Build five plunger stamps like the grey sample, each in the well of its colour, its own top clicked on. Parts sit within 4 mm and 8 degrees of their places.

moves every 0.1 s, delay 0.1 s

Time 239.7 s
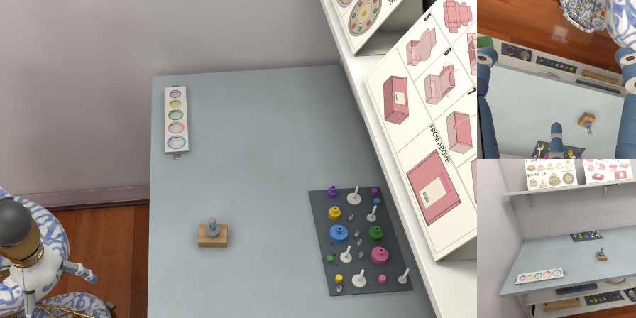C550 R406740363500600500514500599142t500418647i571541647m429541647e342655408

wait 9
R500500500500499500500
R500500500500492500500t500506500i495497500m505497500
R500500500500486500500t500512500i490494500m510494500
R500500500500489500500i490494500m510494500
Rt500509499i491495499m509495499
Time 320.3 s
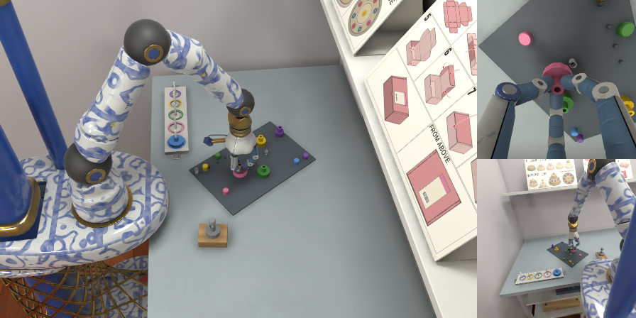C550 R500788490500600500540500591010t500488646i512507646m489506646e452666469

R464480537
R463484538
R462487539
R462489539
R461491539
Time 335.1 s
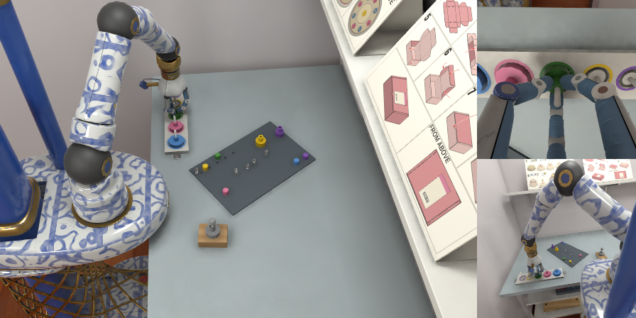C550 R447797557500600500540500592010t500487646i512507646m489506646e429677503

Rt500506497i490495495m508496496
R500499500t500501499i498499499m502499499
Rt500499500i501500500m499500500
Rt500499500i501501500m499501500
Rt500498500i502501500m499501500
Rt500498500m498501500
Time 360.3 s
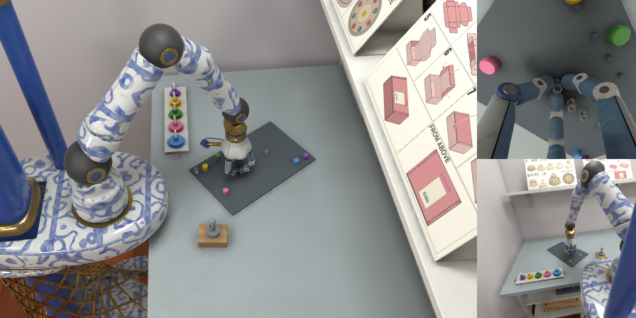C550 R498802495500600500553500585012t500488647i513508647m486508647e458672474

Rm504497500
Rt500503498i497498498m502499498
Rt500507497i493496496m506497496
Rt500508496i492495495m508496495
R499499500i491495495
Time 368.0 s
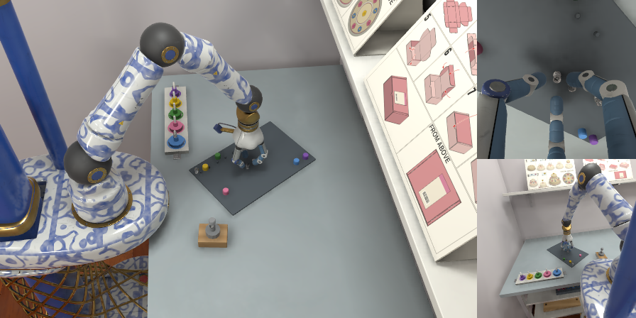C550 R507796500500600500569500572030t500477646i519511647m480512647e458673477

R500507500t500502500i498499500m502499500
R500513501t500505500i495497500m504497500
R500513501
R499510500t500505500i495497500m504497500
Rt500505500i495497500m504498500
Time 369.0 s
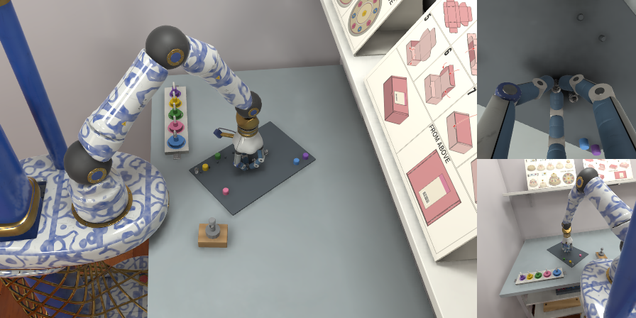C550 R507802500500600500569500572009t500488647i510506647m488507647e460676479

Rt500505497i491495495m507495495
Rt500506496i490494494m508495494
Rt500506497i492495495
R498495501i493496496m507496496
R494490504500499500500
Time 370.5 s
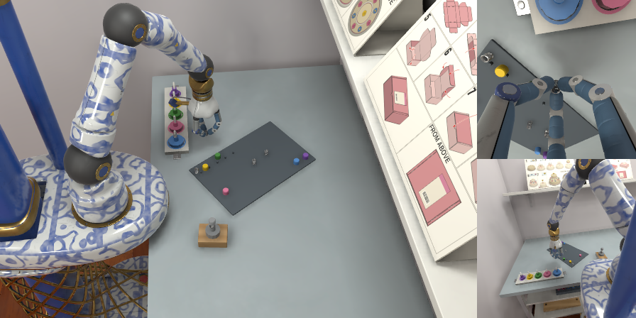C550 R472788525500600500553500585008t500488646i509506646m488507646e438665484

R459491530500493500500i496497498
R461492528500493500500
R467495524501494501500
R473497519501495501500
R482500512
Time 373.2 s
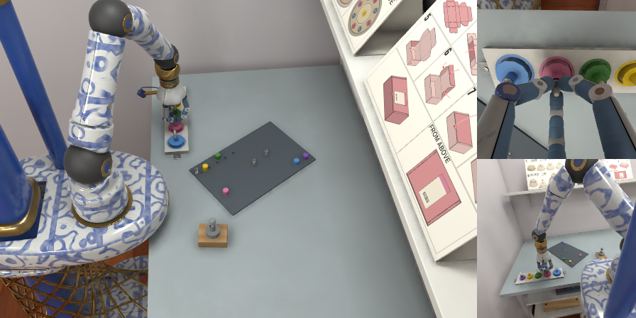C550 R448793542500600500540500592008t500488646i509505646m488507646e428668494

hold
Rt500503499i497498499m504497498
R500499500t500501500i499499500m501499500
Rt500499500i501500500m499500500
Rt500499500i501501500m499501500
Rt500498499i502501499m498501499
Rt500497500i502501500m498501500
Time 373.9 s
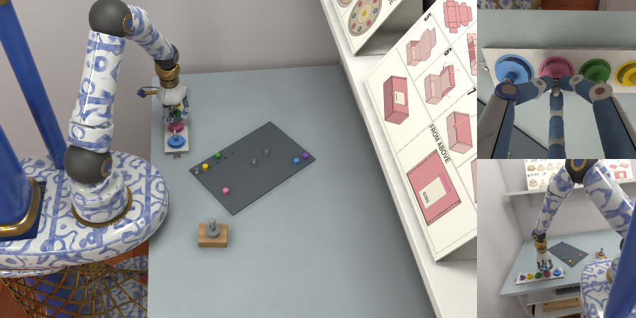C550 R448793542500600500540500592010t500487646i510506647m487507647e428668494

Rt500494500i507504500m494503500
Rt500492500i509505500m493504500
Rt500493500m495503500
hold
hold
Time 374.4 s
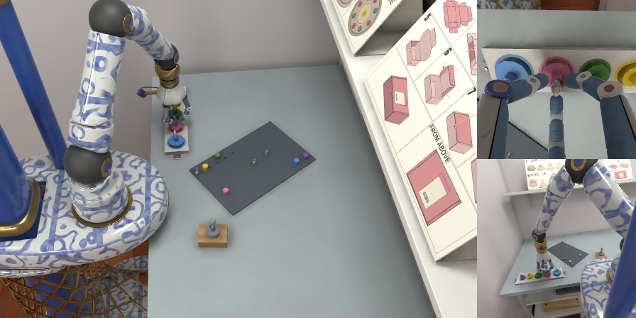C550 R448793542500600500540500592026t500479646i518510646m481511646e428668494

R500495500
R501490499
R506483496
R512477493
R521478488
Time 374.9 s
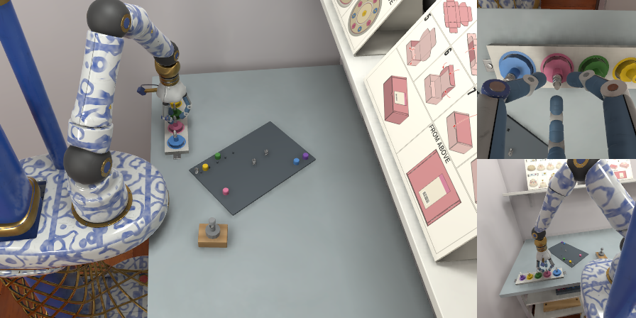C550 R448790542500600500540500592030t500477646i520512646m481511646e428666491

R531484482
R539494477
R543502475
R544508474
R544511474
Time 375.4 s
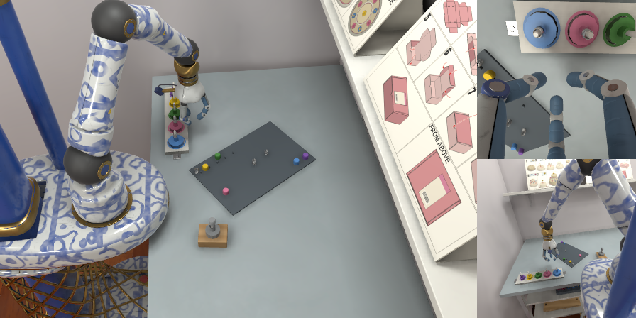C550 R466783532500600500540500592030t500477646i520512646m481511646e434663483

R545511474
R544511474
R544511474
R544512475
R542512475
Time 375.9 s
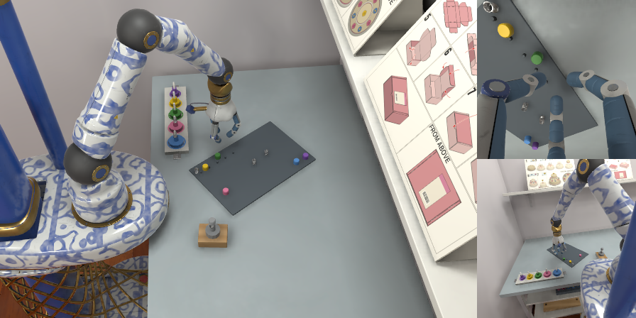C550 R489789518500600500540500592030t500477646i520512646m481511646e447668481

R540511476
R535510479e519513497
R528509484
R518508489
R511506493
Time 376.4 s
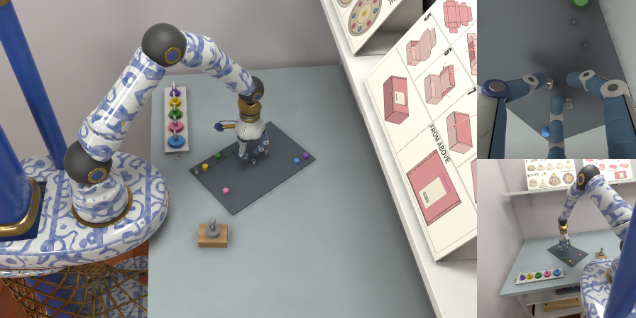C550 R509795507500600500540500592030t500477646i520512646m481511646e459675478

R505503497
hold
hold
hold
R500506500t500501500i499499500m501500500
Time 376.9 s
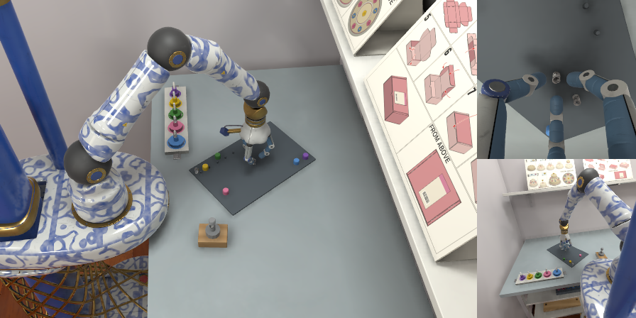C550 R512796505500600500540500592030t500477646i520512646m481511646e461677478

R500513500t500504500i496498500m504498500
R500514500
R500510500t500504500i496498500
Rt500504500i496498500m504498500
Rt500504500i496498500m504498500
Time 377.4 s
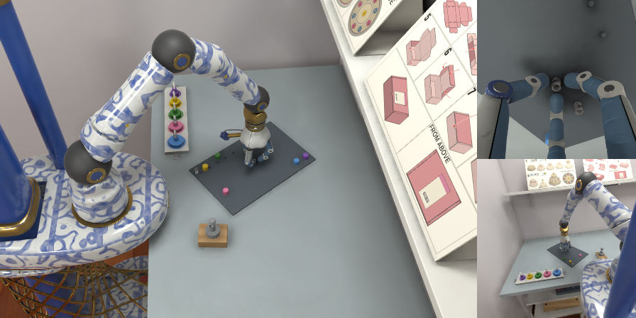C550 R512801505500600500540500592022t500481646i516510646m484510646e464679479

Rt500504500i496498500m504498500
Rt500504500i496497500m504497500
Rt500504500i496497500m504497500
Rt500504500i496497500m504497500
Rt500501500i498499499m502499499
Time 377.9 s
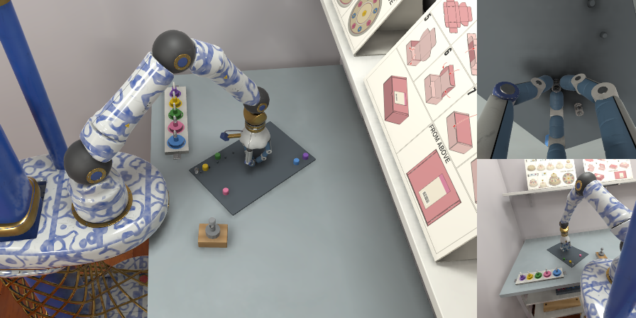C550 R512802505500600500540500592010t500487646i511507647m489507647e464679479

Rt500503498i494497496m506497496
R499500500t500505497i492495495m508495495
R496497503
R492494506i493496496m507496496
R484491513
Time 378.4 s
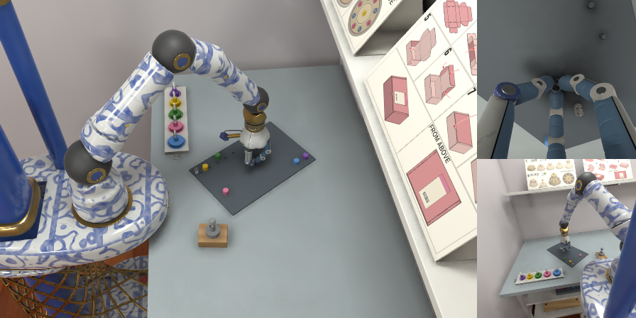C550 R512801505500600500540500592008t500487646i510506646m490505646e463679479

R475489520
R467487527
R462487531
R460488532
R460489532
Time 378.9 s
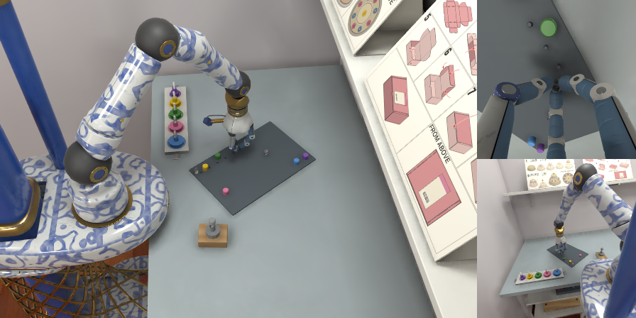C550 R497795517501600500540500592008t500487646i510506646m490505646e453673484

R460489532
R460489532
R460490532
R460490532
R459490533t500506497m506497497
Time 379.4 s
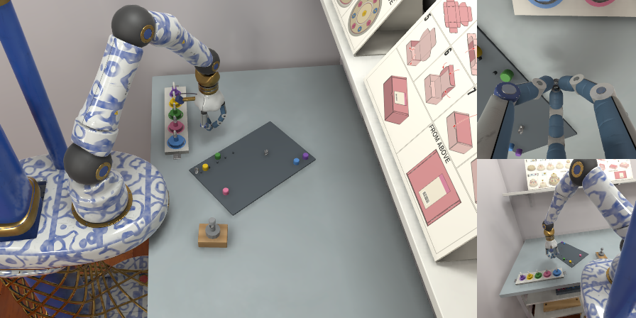C550 R476790534501600500540500592008t500487646i510506646m490505646e440669489

R460491533
R461492531
R463493530
R468495525
R475497520
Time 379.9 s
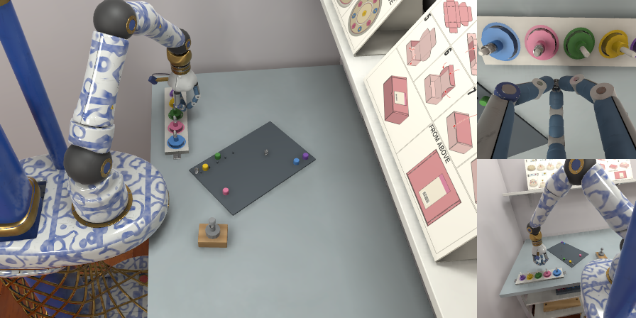C550 R455785550500600500540500592008t500488646i510506646m490506646e429669495

R484500513
R491502507
R496501503
R499500501
hold
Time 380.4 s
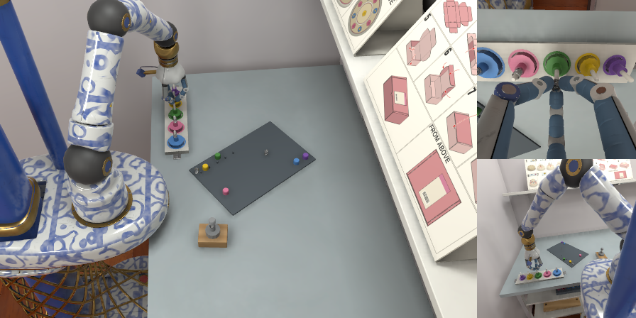C550 R446785557500600500540500592008t500488646i510506646m490506646e426671498

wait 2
R500501500
R500502500
R500504500
R500505499
R500506499
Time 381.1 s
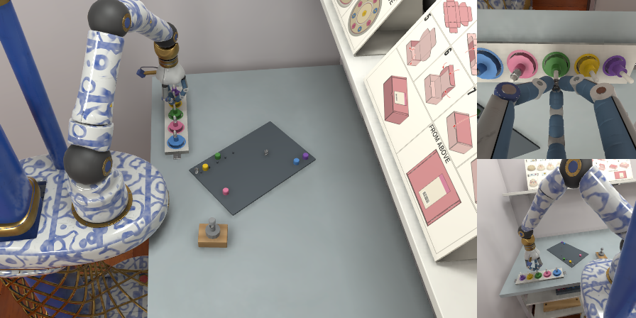C550 R446786557500600500540500592008t500488646i510506646m490506646e426671498

R500506500
R500505500
R500505500
R500505500
R500506500
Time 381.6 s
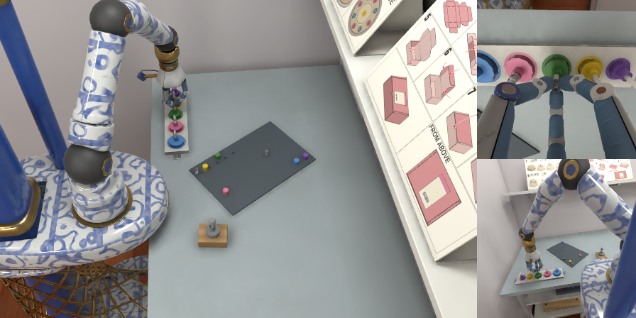C550 R446789557500600500540500592008t500488646i510506646m490506646e426673500

R500506500i494495496
R500506499
R500505500
R500504500
R500502500
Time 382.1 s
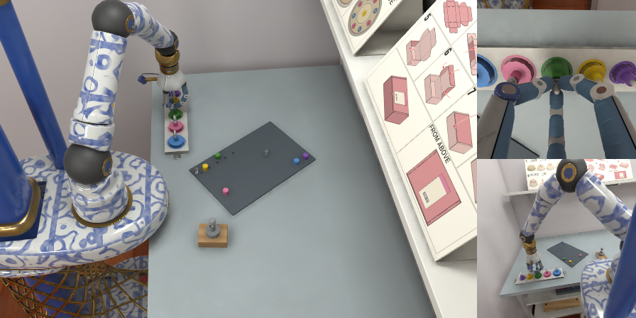C550 R446792557500600500540500592008t500488646i511505646m490506646e427674501

hold
hold
Rt500504498i496498498m504498498
R500499500t500501500i499499500m501499500
Rt500499500i501500500m499500500
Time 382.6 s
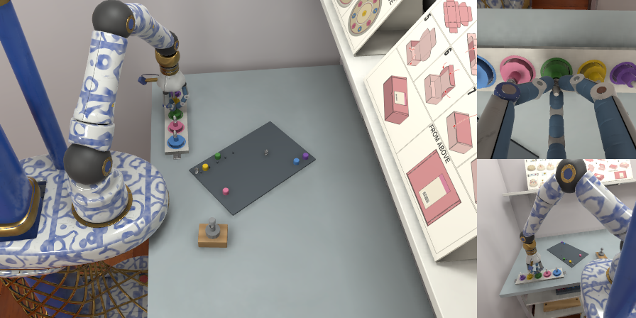C550 R446793557500600500540500592008t500488646i511506646m490506646e427674502

Rt500498500i501500500m499501500
Rt500498499i502501499m498501499
Rt500497500i502501500m498501500
Rt500493500i506504500m493504500
Rt500493501i507505501m492504501
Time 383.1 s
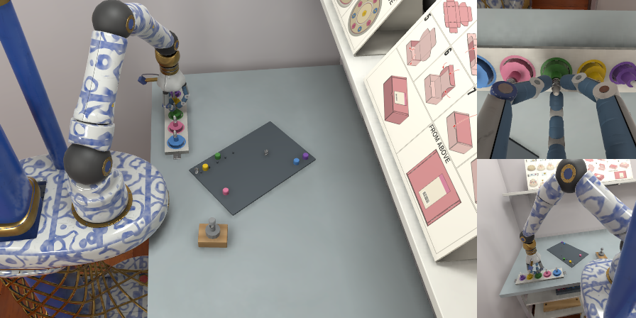C550 R446793557500600500540500592014t500484646i513507646m488507646e427674501

Rt500494500
Rm496502500
R500497500
R500492499m499501500
R503485498
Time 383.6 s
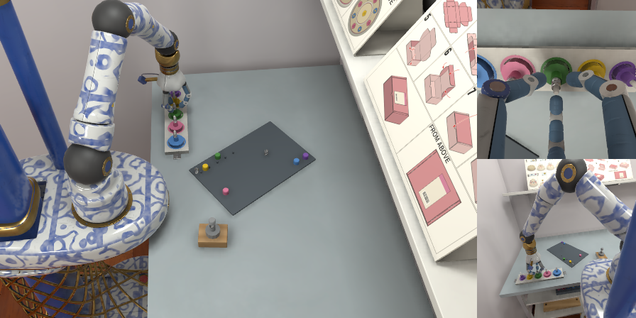C550 R446792557500600500540500592029t500477646i520511647m480511646e427674501

R509478495
R518477490
R529481484
R538489479e511494487
R543498475
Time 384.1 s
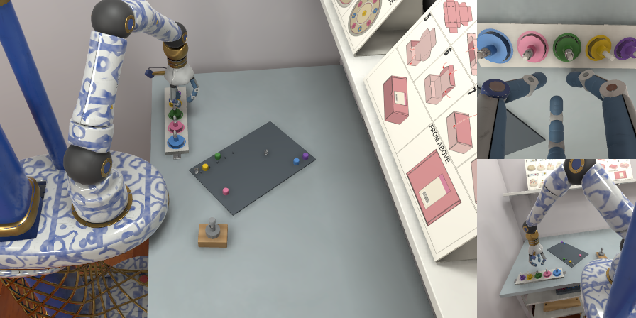C550 R456782552500600500540500592030t500477646i520511647m480511647e429669495

R545504474
R546508474
R546510475
R545510474
R545510474
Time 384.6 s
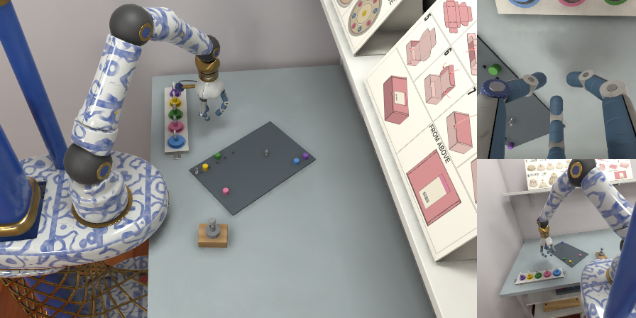C550 R480785539500600500540500592030t500477646i520511647m480511647e440670490

R545510474
R545511474
R545510475
R544510475
R543510476
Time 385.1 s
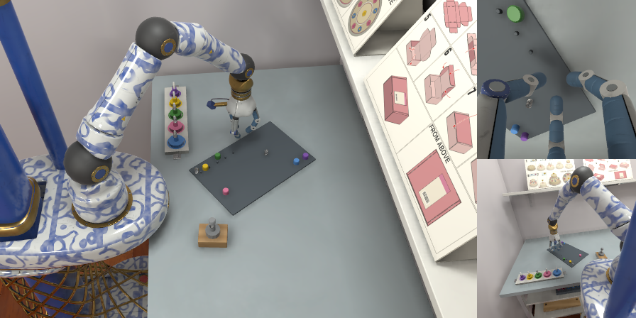C550 R504791525500600500540500592030t500477646i520511647m480511647e454676487

R538510478
R531509482
R523507487
R515506492
R508504495
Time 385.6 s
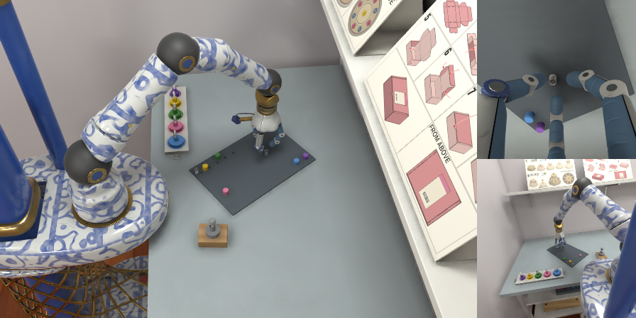C550 R521795516500600500540500592030t500477646i520511647m480511647e465684483

hold
hold
hold
R499507500t500504501i495497500m504498500
R499514500
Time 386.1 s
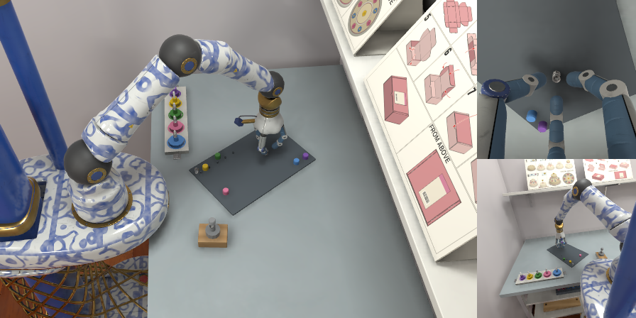C550 R523796515500600500540500592030t500477646i520511647m480511647e467685482

R500514501t500504500i495497500m504497500
R500509500t500506500i495497500m504497500
R500505500t500506500i495497500m504497500
Ri495497500m505498500
R500500500t500505500i495497500m505498500
